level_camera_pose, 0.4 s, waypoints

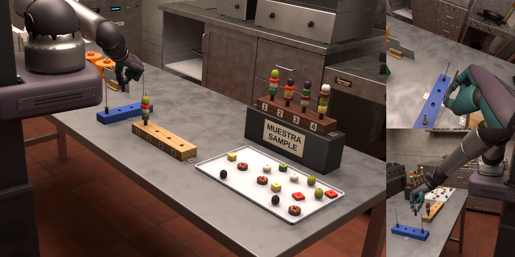R -203 516 1514, -24 93 28, 76 0 66, 1, tips 15 35 124, 16 57 126, 7 44 65, -10 41 58, -21 41 52. Base. Camera 657, 2 41 91, 100 -5 0
R449629629476593528576500566001t500500500i500500500m500500500r500500500l500500500 B500500500

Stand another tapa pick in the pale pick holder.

R463611612475593528576500566000t501509497i501492497m500501497r499501499l500500499
